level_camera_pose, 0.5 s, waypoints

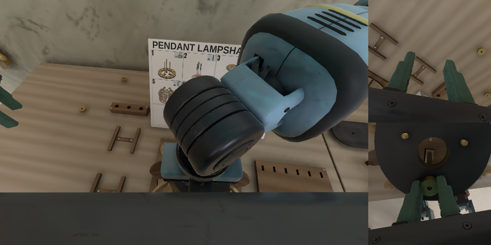R 24 338 81, 0 100 0, 100 0 -5, 22. L -382 288 211, 0 100 -1, -35 1 94, 42. Base. Head 0 57. Camera 533, 0 84 54, 100 0 0
R506585270500600500600500495022 L405572303500600499465501594042 B500500500 E500500

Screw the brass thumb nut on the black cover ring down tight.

R506585270500600500584500445033
